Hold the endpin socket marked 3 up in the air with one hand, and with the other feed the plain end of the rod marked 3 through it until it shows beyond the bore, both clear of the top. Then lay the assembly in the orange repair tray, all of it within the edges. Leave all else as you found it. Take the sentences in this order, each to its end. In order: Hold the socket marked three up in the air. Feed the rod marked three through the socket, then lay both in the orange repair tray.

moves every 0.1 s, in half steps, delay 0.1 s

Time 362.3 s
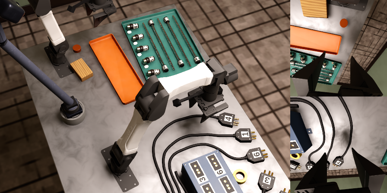C556 R554861480497600499451499587075 L447852593499600499451500587075

hold
L507502498
L520506496501502499472
L541514494501504496500
L569524489504508493500
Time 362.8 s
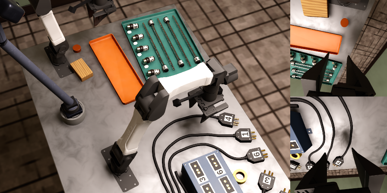C556 R554861480497600499451499587075 L450853592499600499452500588047

L591536488505510491500
L607548486505512488500
L615552486505512488500
L621550485506512487500
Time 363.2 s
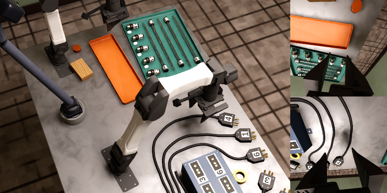C556 R554861480497600499451499587075 L468861590506600502459501591047

L625546484506512487500
L625542484505512488500
L617544484504512490500
L605546485505510491500
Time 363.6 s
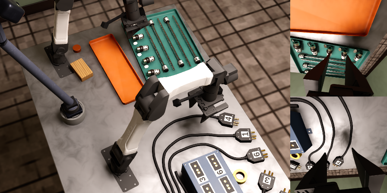C556 R554861480497600499451499587075 L490869587514599504466501594047

L584546484503506494500
L567540485503504497500
L549530488
L536522490
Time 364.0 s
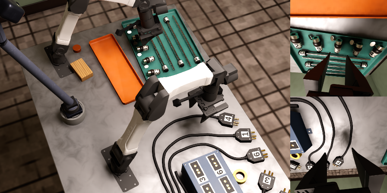C556 R554861480497600499451499587075 L503876584516599505469500595047

L522514493
hold
L506504500
hold
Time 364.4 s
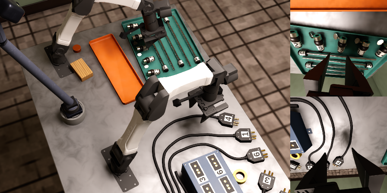C556 R554861480497600499451499587075 L506878583516599505470500595047

hold
L504510501501498499500
L502522504501496499500
L499538504500494500500
L496548507499494501500
L496548507
